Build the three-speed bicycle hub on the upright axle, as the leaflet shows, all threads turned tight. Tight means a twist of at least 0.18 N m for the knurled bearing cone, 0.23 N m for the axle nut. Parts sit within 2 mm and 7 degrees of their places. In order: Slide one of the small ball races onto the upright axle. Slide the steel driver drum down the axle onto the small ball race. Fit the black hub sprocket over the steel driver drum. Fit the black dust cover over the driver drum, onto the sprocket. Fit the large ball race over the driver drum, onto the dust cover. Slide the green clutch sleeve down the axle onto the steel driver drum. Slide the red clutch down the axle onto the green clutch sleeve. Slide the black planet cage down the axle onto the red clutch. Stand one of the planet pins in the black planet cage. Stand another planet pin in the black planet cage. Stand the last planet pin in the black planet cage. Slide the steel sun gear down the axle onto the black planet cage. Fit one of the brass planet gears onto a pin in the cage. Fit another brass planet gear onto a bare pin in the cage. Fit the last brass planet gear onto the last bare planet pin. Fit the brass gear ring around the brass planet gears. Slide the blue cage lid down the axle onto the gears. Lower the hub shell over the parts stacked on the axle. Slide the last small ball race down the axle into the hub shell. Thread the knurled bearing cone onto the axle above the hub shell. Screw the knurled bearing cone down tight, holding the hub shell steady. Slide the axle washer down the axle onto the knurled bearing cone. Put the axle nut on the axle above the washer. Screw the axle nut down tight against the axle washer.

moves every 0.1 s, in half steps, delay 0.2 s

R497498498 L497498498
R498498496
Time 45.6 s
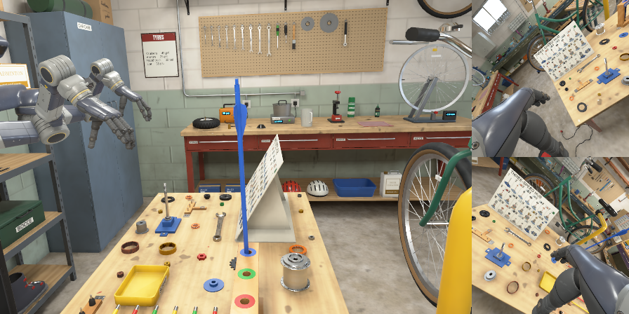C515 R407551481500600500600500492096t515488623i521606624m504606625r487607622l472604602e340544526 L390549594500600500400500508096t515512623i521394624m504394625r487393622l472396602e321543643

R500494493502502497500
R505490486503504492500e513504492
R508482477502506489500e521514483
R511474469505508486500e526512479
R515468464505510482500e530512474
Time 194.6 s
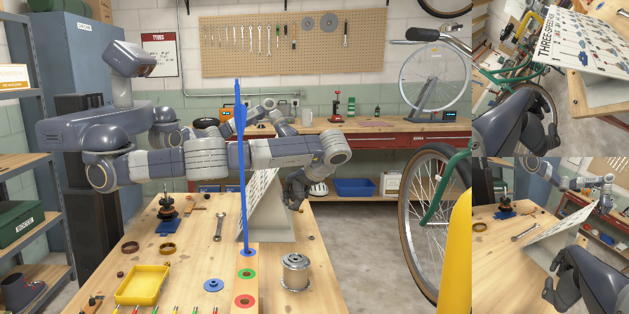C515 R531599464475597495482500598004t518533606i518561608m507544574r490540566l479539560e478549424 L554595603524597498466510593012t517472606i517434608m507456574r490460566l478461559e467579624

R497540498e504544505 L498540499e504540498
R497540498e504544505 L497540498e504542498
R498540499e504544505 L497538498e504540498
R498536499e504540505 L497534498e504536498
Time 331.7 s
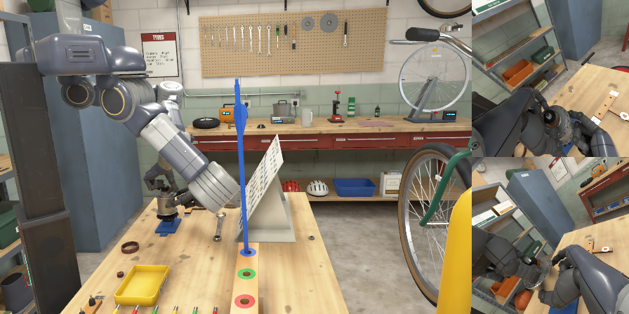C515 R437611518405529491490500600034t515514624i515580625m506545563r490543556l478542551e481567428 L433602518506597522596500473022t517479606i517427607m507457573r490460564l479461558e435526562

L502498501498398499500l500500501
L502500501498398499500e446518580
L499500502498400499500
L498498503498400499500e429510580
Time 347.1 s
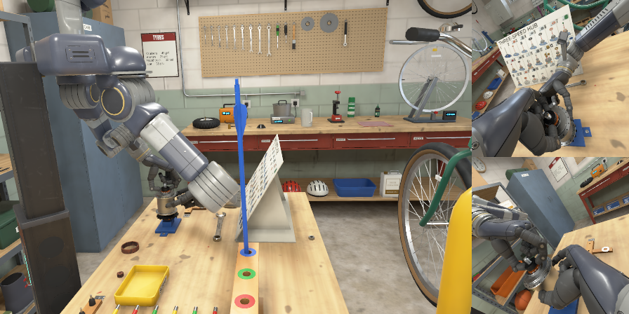C515 R437611518405529490490500599033t515514624i515580625m506545563r490543556l478542551e481567428 L434603518506598480405500470013t517474606i518435607m506456572r490460565l479461558e366573586

L497502498502578501500m500500497r500500497l501499498
L495502497500590500500m500500497r500500497l500500498e541358586
L497500498498582499500m500500497r500500497l500500498
L497500498497564501500m500500497r500500497l500500498
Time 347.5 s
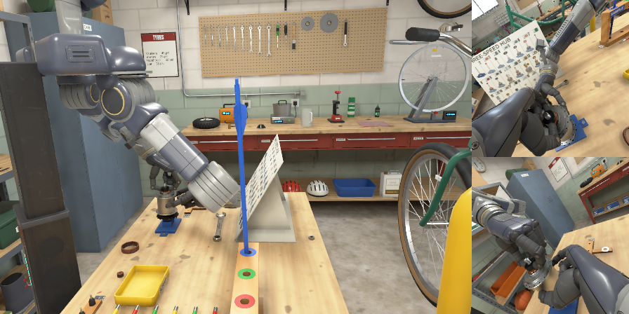C515 R437611518405529491490500600033t514514624i515580625m506545563r490543556l478542551e481567427 L434603518496598481401499515012t518472606i518435607m506456569r490460561l479460555e367560597

L496500499497554501500
L494502498498550499500m500500497r500499498l500499498
L496500499498548499500
L498500499500542500500e562422479
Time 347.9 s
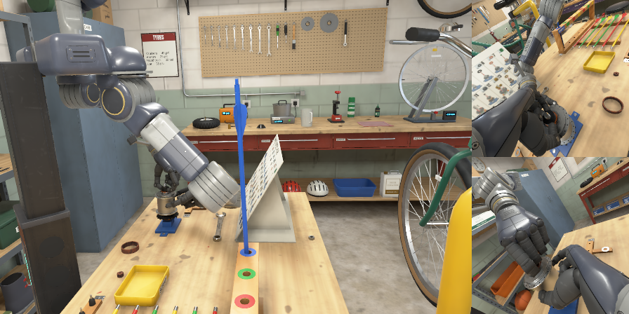C515 R437611518405529491490500600033t514514624i515580625m506545563r490543556l478542551e481567427 L433603518487598484420499560011t518472606i518435608m506456566r490460559l479460553e382530607

L500502500501538498500m500499498r500499499l500499499
L497500501499540497500e499534502
L498500499498540499500
L497502498500544500500t499493496r499499499
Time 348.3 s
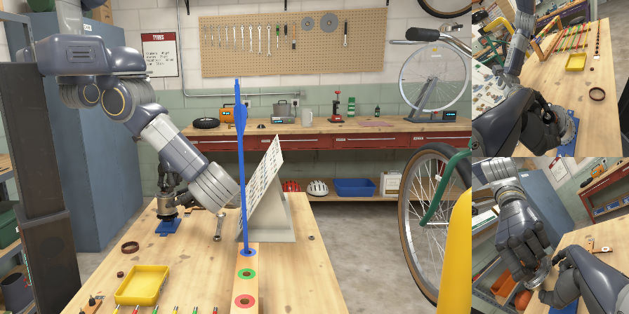C515 R437611518405529491490500600033t514514624i515580625m506545563r490543556l478542551e481567427 L434603518483598489442499582012t518472606i518435608m506456563r490459557l478459551e394515604

L497502498500568500500e526550486
L498502496500592500500
L498502496499604502500e581532451
L496500495499606502500
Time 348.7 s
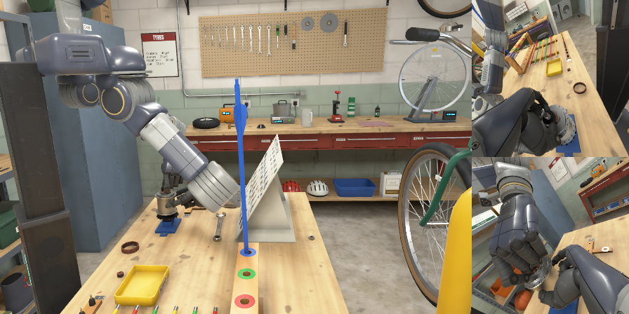C515 R437611518405529491490500600033t514514624i515580625m506545563r490543556l478542551e481567427 L433603518480598497483499599012t518472606i518435608m506455562r490458556l478458551e396524603

L496500495500604500500e593504427
L495502497500604500500
L495502497500606500500e579496416
L495500497500606500500e570486414
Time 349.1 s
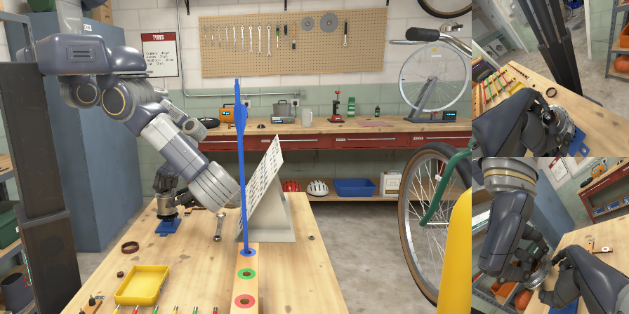C515 R437611518405529491490500600033t514514624i515580625m506545563r490543556l478542551e481567427 L434603518483598512558500581012t518472607i518435608m506455562r490458556l478458551e414529590

L492500497500604500500
L494502498500604500500e548482422
L494502498500606500500
L493500500501606498500e530478434
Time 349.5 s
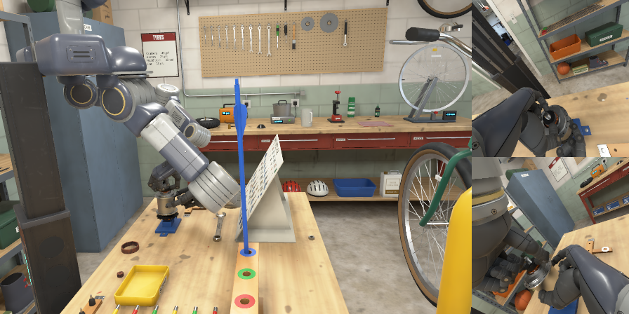C515 R437611518405529491490500600033t515514624i515580625m506545563r490543556l478542551e482567427 L434603518499598520600500506012t519473607i518436607m506455562r490458556l478458551e432526569

L493502500501604498500t497492496r500499499
L494502501503604499500e519478447
L494502501502606501500e515468452
L494502501500604500500
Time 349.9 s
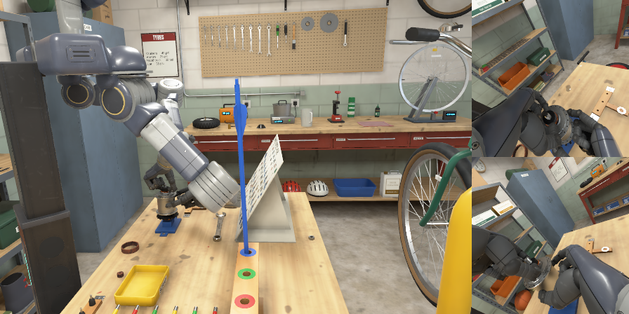C515 R437611518405529491490500600033t515514624i515580625m506545563r490543556l478542551e481567427 L434603518513598517580500440012t519473607i518436607m506455562r490457556l478458551e436523559

L494500501500592500500
L496500499500574500500e503476485
L496502499500544500500
hold
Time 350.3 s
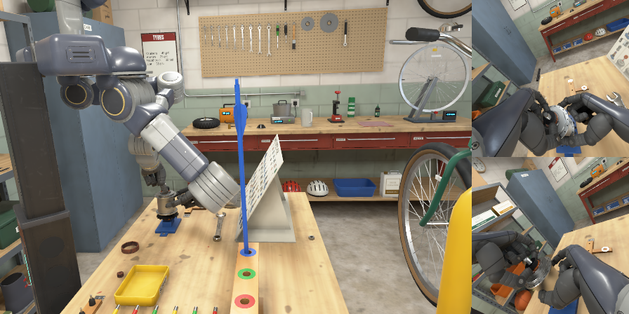C515 R437611518405529491490500600033t515514624i515580625m506545563r490543556l478542551e481567427 L434603518520598503515500401012t519473607i518435608m506455562r490457556l478458551e438515551

hold
Lt497494498i501508497
L497502498501498498500t499498499i500503499
L497502498501496498500t500501500i500499500
L495502497500492500500t500502500i500498500
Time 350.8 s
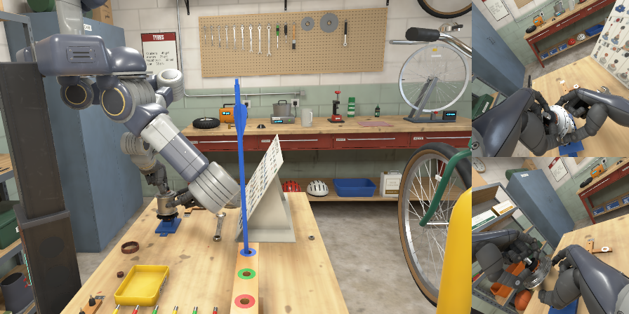C515 R437611518405529491490500600033t515514624i514580625m506545563r490543556l478542551e481567427 L434603518520598502509500400012t518473607i518435608m506455562r490457556l478458551e438515550

L497502498498468499500t500504501i500497500
L497500498498440499500t500505501i500496500e497520512
L498500496500416500500t499505500i499493501m500501505r500502504l500502504
L499502497501402498500t498504499i499494500m500501506r500501504l500501503e493528529
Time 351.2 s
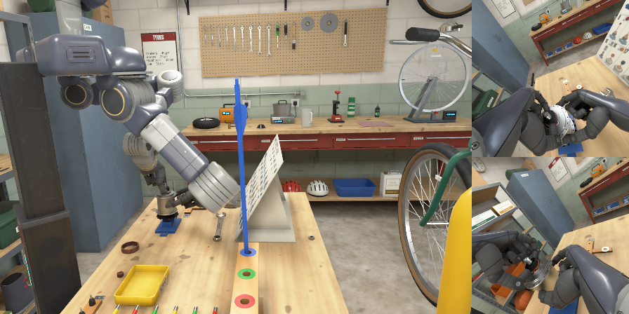C515 R437611518405529491490500600033t515514624i514580625m506545563r490543556l478542551e482567427 L434603518520598505520500402015t518475607i518433607m506455562r490457556l478458551e438516551

L499500497499400497500t498501499i499497500m500499507r500502507l501502506
L500500500498400499500m500500506e485522543
L500500500500398500500i500501500m500500505r500500504l500500503
L500500500500398500500m500501504r500500502l500500502e474520560
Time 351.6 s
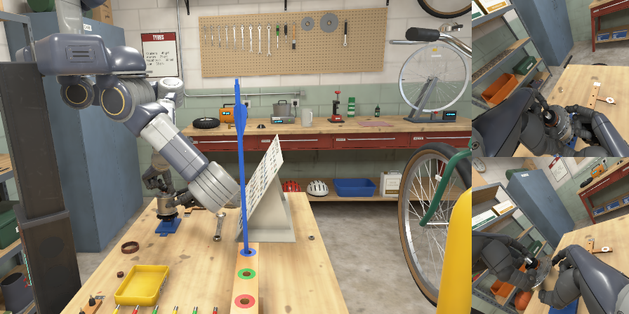C515 R437611518405529491490500600033t515514624i515580625m506545563r490543556l478542551e481567428 L433603518513598517579500438023t517480607i517426608m506456568r490459560l478460555e437522556

L500500500498400499500r500500502l500500502
L499500502499400497500e457518575
L499498502501400498500r500500502e450510577
L499498502500400500500
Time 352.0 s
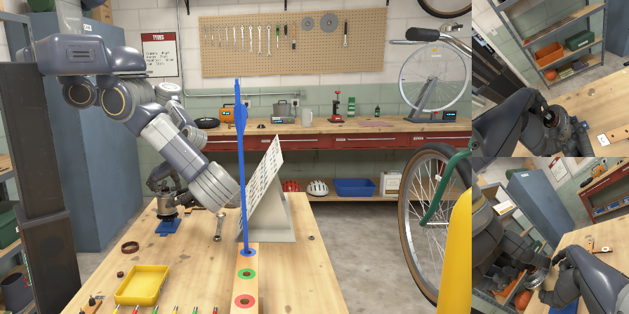C515 R437611518405529491490500600033t515514624i515580625m506545563r490543556l478542551e481567428 L434603518496598521598500521022t516479607i517427608m506456574r490459565l478461559e429528574

L499500502498400499500e427512583
L498500503498398499500e420502579
L498500503500398500500
L498498503501400498500e410494565
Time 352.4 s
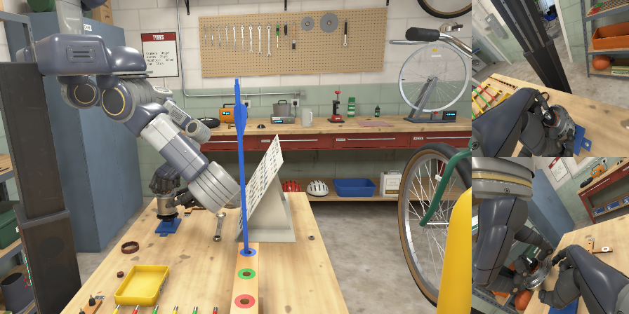C515 R437611518405529491490500600033t514514624i515580625m506545563r490543556l478542551e481567427 L434603518482598512555500584022t516479607i517427608m506457574r490459566l478461559e414529591

L495498504501400498500e410478558
L495500504499402497500t501496500i501504500e425462543
L496500502498412499500t501488500i501511500
L497500501500428500500t500497499i500502499r500500499e495422504
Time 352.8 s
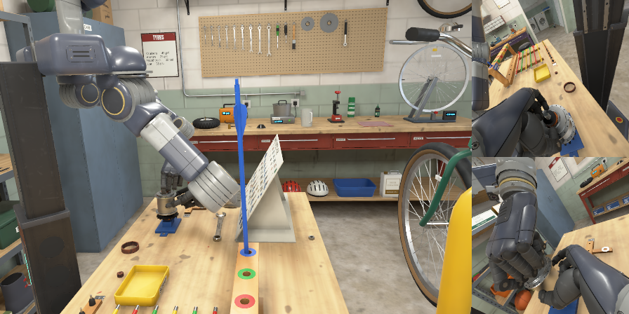C515 R437611518405529491490500600033t514514624i515580625m506545563r490543556l478542551e481567427 L433603518479598499489499599022t516479607i517427608m506457574r490459566l478461559e399527601

L497498498500460500500t501495498i501505497m500500498r500500497l501500498
Lt502491496i501509495m500500497
L498500499498502499500t501492497i501508496m500500497r500500497l501500497
L498500499499510497500t501492497i501505498m500500497r500500497
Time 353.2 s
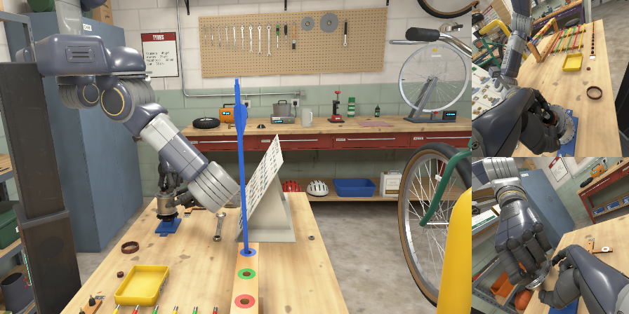C515 R437611518405529491490500600033t514514624i515580625m506545563r490543556l478542551e482567427 L433603518483598488442499581019t516476607i517429608m506456574r490459565l479461559e395514604

L499500497503532499500i501506498m500500497r500500497l501500498
L501500496502560501500t500490496i501508497m500500497r500500497l500500498e514558493
L499500494499582502500t500490497i501508498m500500497r500500497l500500498
L499498494498596499500t499489496i501508498m500500497l500500498e565546462
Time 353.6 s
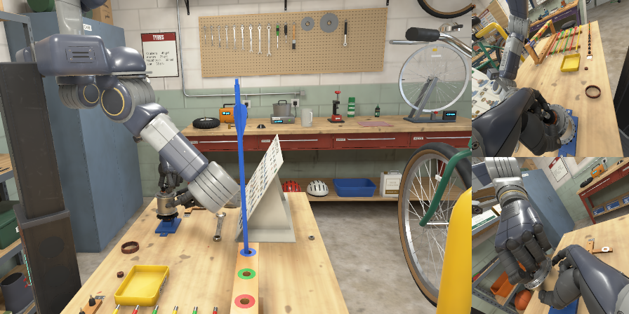C515 R437611518405529491490500600033t514514624i515579625m506545563r490543556l478542551e482567427 L433603518482598491450499587015t518475606i517433606m506456569r490459562l479461556e394518604

L499498494498596499500m500500497r500499497l500499498
Rt503530494 L501498496500560500500m500500497l500499498
Lt496489495
Lm500499498r500499499l500499499
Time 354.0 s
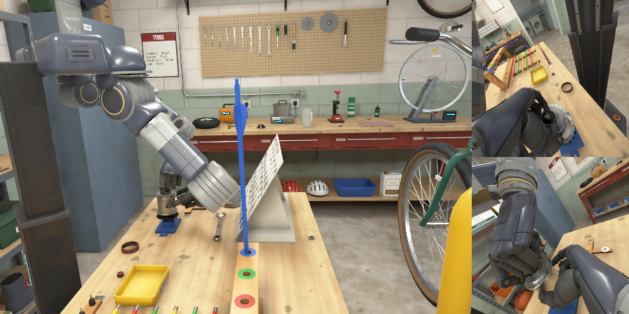C515 R437611518405529491490500600033t514514624i515579625m506545563r490543556l478542551e481567427 L433603518480598503514499599014t521474607i517434606m506456566r490459559l479460553e405528598

R496498499 L496498499500500500500t499492497i501507498r500499499l500499499
Lm500499499
Lt501492497r499499499l500499499
hold
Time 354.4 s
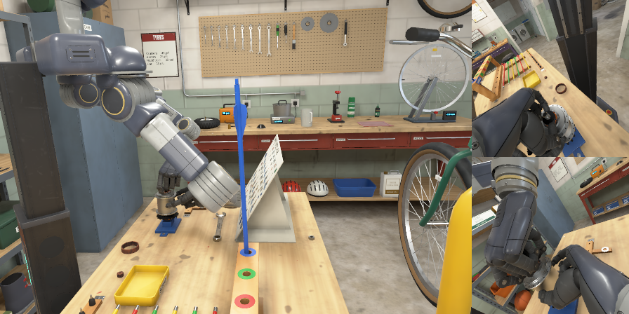C515 R437611518405529491490500600033t514514624i515579625m506545563r490543556l478542551e481567427 L433603518480598505522499598012t518472606i518434607m506456563r490458557l478459552e407528596

hold
Lt501493498i501506498
Lt500497499i500503499
Lt500501500i500499500
Lt500502500i500498500
Lt500504501i500497500
Lt499505501i499496500
Lt499505499i499494500m500501504r500501504l500500502
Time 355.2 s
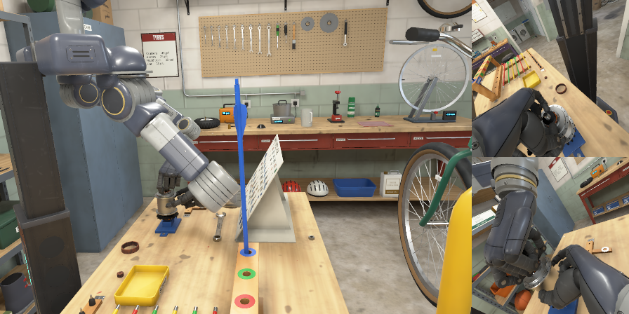C515 R437611518405529491490500600033t514514624i515579625m506545563r490543556l478542551e481567427 L433603518480598505522499598014t518473607i517434607m506455563r489457556l478458551e407528596

L497500501i499496500m500501506l501502505
Lt499501499m500500507r501503504l501503505
Lm500500506r500501505l500501504
Lm500500505r500501505l500500503
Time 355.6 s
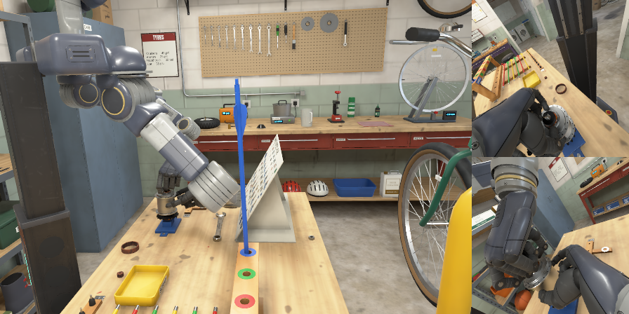C515 R437611518405529491490500600033t514514624i515579625m506545563r490543556l478542551e481567427 L433603518480598505522499598022t517479606i517428607m506456566r490458559l478459553e407528596

L497500501500484500500m500501504r500500504l500500503
L497500501498466499500
L497500501498456499500r500500502e459496525
L497500501500456500500t500498500i500502500l501501501
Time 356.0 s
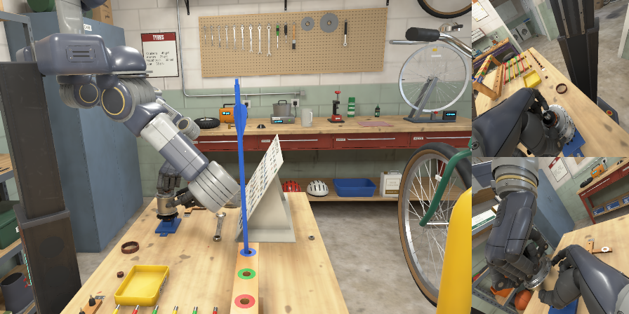C515 R437611518405529491490500600033t514514624i515579625m506545563r490543556l478542551e481567427 L433603518479598504517499598022t517479606i517428607m506456573r490460564l478460558e406528597

L497498501500470500500t500495500i500504500
Li500504501
Li500504501
Li501505500
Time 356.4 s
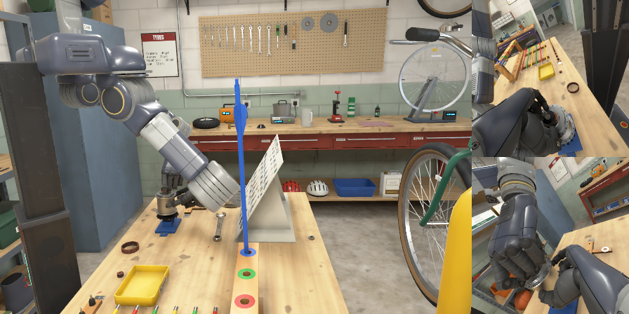C515 R437611518405529491490500600033t514514624i515579625m506545563r490543556l478542551e481567427 L433603518479598498488500599019t517477606i517429607m506457574r490460566l479461559e398527601

L497500498t501499500i501505500
Lt501498500i500500499
Lt500497499i500505498r500500499
Lt501490496i502511495m500500497r500500497l500499498
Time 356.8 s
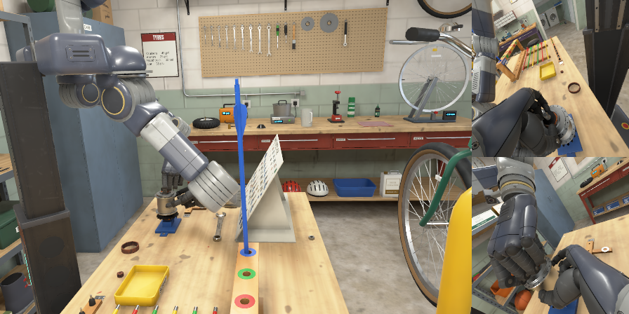C515 R437611518405529491490500600033t514514624i514579625m506545563r490543556l478542551e481567428 L433603518479598497488500599014t517474606i518434608m506457574r490460566l479461559e398527602

Lt501484493i503517491l501500497
Lm500500497r500500497
L497500501500508500500t501485494i503516493m500500497r500500497l501499497
L498500499500520500500t501490496i502511496m500500497r500500497l501500497
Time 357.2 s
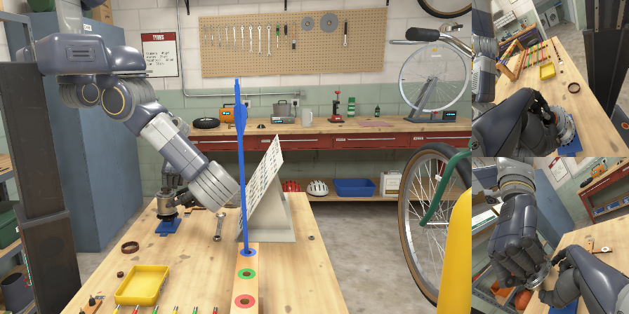C515 R437611518405529491490500600033t514514624i514579625m506545563r490543556l478542551e481567428 L433603518479598498488500599013t517474606i517434608m506457571r490460564l479461557e398527602

L498500499500528500500t501491496i502510496m500500497r500500497e522506488
L498500499499532497500t500489496i502512495m500500497r500500497l500500498
L497500498501536498500t500487495i502514494m500500497l500500498
L497500498500536500500t500489496i502512495m500500497r500499497e535502477
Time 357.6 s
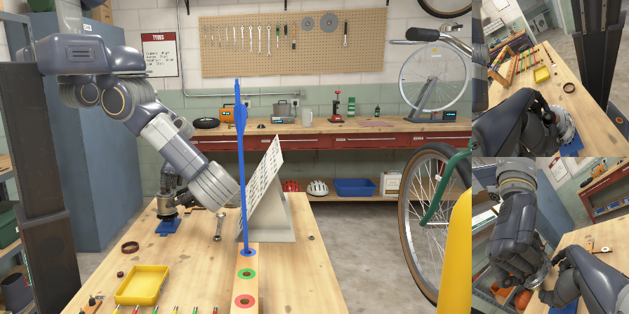C515 R437611518405529491490500600033t514514624i514579625m506545563r490543556l478542551e481567427 L433603518480598501507500600013t518474607i517434608m506457567r490460560l479461554e403529599

L497500498500532500500t501487494i503513493m500500497l500499498
L497500498500528500500t500490496i502510496m500499498
L496500499500518500500t500492496i501509496m500499498r500499499
Li501509496m500499499l500499499
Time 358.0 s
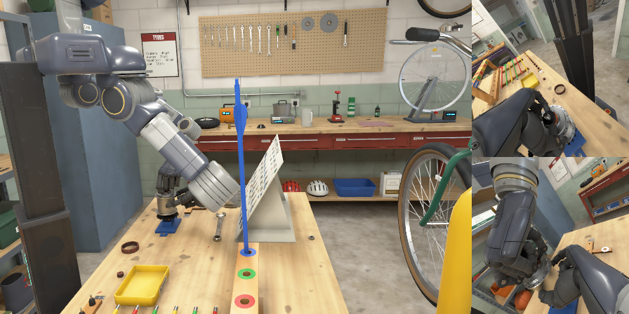C515 R437611518405529491490500600033t514514624i514579625m506545563r490543556l478542551e481567428 L433603518481598506529500596013t517474607i518434608m507457564r490460557l479460552e408529596

Lm500499499r499499499
Lr499499499
Lr499498499l500499500
L498500499500512500500
L497500498500528500500
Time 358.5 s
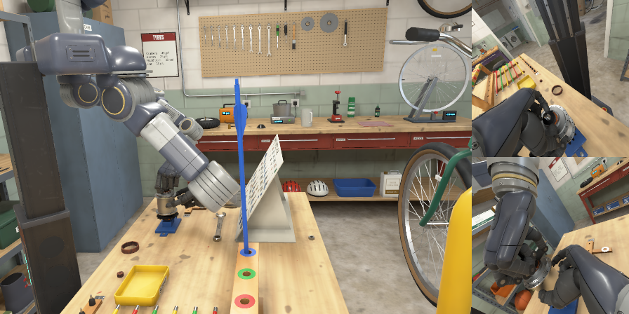C515 R437611518405529491490500600033t514514624i514579625m506545563r490543556l478542551e481567427 L433603518481598507534500594014t517474607i517434608m506455562r490458556l478459551e410529594

L497500498500538500500t500490495i502511495e537494470
L497500498500546500500t500491496i502510496
L497500498501550498500t500489495i502512495
L497500498501550498500t500487494i502513494
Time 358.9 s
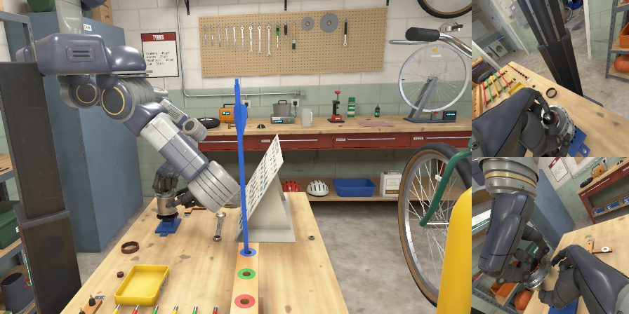C515 R437611518405529491490500600033t514514624i514579625m506545563r490543556l478542551e481567427 L433603518483598512558500581014t518474607i517434608m506455562r490457556l478458551e417529588

L497500498500550500500t500485493i503515493e538494458
L496500499502550501500t500483492i503516492
L496500499503550499500t501481491i504518490
L496500499501550498500t501482492i503517491e530490460
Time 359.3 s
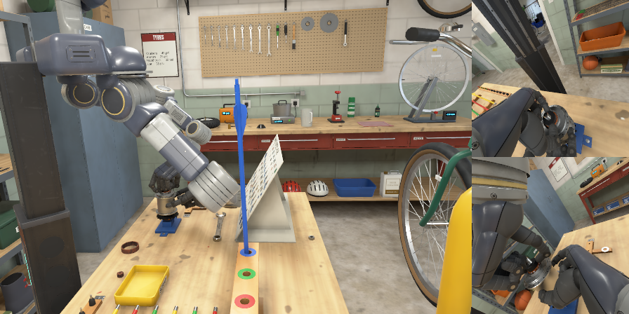C515 R437611518405529491490500600033t514514624i514579625m506545563r490543556l478542551e481567427 L433603518489598517585500553014t517474607i518434608m506455562r490457556l478458551e425528579

L496500499500546500500
L496500499500538500500t502486493i498515492
L496500499500524500500t503484492i500516491
Lt503482491i501518490
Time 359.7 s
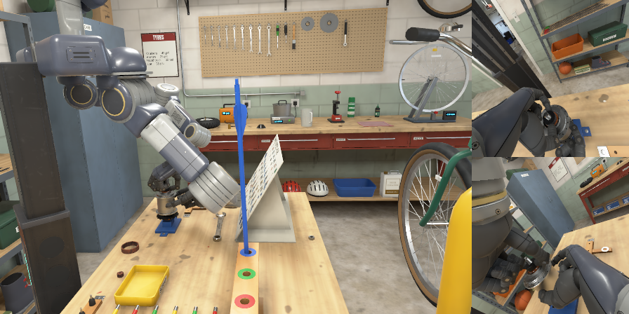C515 R437611518405529491490500600033t515514625i514579625m506545563r490543556l478542551e482567427 L433603518495598520597500525014t516473607i521434608m506455562r490457556l478458551e429527573

hold
hold
hold
L496500499501502498500
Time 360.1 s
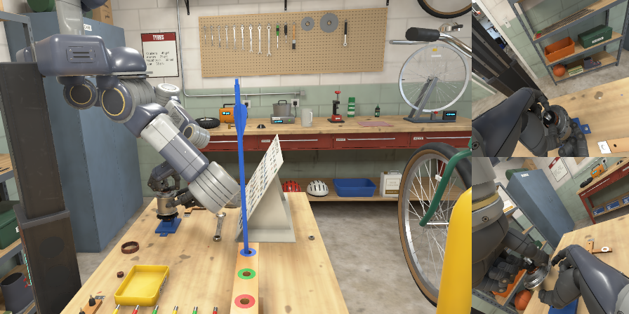C515 R437611518405529491490500600033t515514625i514579625m506545563r490543556l478542551e482567427 L433603518496598520598500518014t517474607i519434608m506455562r490457556l478458551e430527571

L496500499501516498500
L496500499500534500500e513490477
L496500499500546500500
R496500499 L496500499500552500500
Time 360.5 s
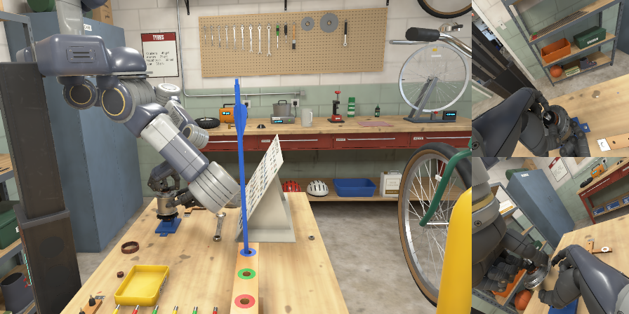C515 R437611518405529491490500600033t515514625i514579625m506545563r490543556l478542551e482567427 L433603518498598521600500509014t517474607i519434608m506455562r490457556l478458551e431527570

L496500499500556500500t501483492i502516492e515488467
L494500501500558500500t501485493i501515493
L494500501501556498500t501486493i501514493
L496500499501556498500t500489495i501511495e511488469
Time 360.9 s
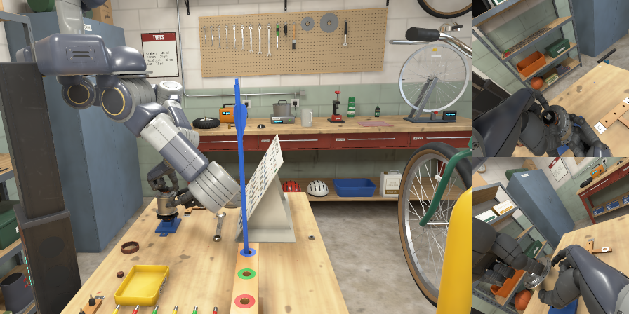C515 R437611518405529491490500600033t515514625i514579625m506545563r490543556l478542551e481567427 L433603518506598520595500469014t518474607i518434608m506455562r490457556l478458551e435524562

L494500501500556500500t500487493i502513494
L494500501500556500500t500488494i502511495e507484478
L494500501500556500500t500487494i502513494
L494500501500556500500t500485493i503515493e506480480
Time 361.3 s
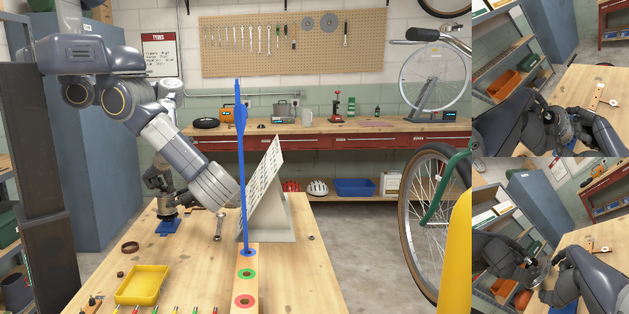C515 R437611518405529491490500600033t515514625i514579625m506545563r490543556l478542551e481567428 L433603518515598514569500428014t518474607i517434608m506455562r490457556l478458551e437521555

L496500502500556500500t500487494i503513494
L497500501500554500500t500485493i503515493
L497500501501548498500t500486493i502514493
L497500501501538498500t499491496i501509496
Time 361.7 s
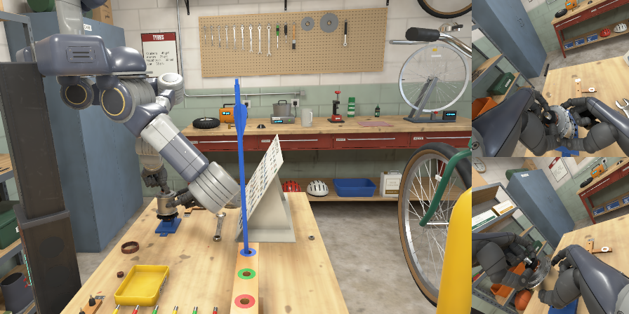C515 R437611518405529491490500600033t515514625i515579625m506545563r490543556l478542551e482567428 L433603518519598508537500407014t518474607i518434608m506455562r490457556l478458551e438518552

L497500501500522500500t499490495i501511495
Lt499488494i502512494
Lt500486493i503514493
Lt500484492i503516492
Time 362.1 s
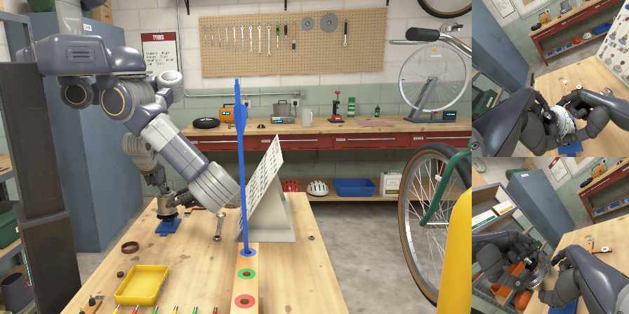C515 R437611518405529491490500600033t515514625i515579625m506545563r490543556l478542551e482567428 L433603518521598503514500401014t518474607i517434608m506455562r490457556l478458551e438516551

Lt500487494i502513494
Lt500496498i501505498
L496500499t500501500i500499500
Lt500503500i500498500
Lt499504500i499496500
Lt499505500i499495500
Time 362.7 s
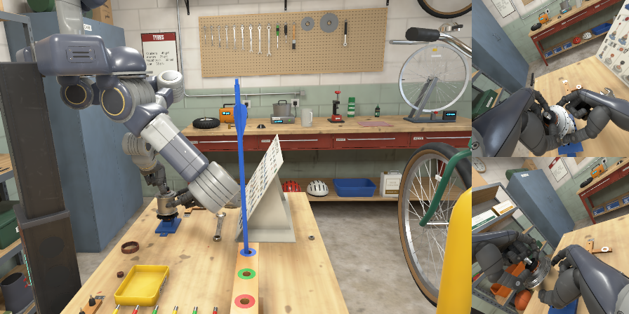C515 R437611518405529491490500600033t515514625i515579625m506545563r490543556l478542551e482567428 L433603518521598503515500401014t518474607i517434608m506455562r490457556l478458551e438516551

Lt499505500i499494499m500501505r500502504l500502503
Lt499503500m500501506r500501504l500501503
L497500501500496500500t499500500m500500506r500502507l500501504e501494503
L497500501500472500500i500501500m500500506l501501502e499506502
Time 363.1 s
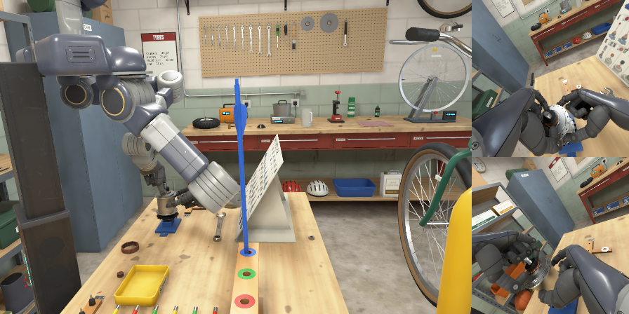C515 R437611518405529491490500600033t515514625i515579625m506545563r490543556l478542551e482567428 L433603518521598503515500401022t517479607i517429608m506455563r490458556l478458551e438516551

L498500499501442498500i500501500m500500505r500500504l501502504
L499500497498420499500m500501505r500500502e495522521
L498500499498408499500r500500502l501501503
L498498499500404500500r500500502
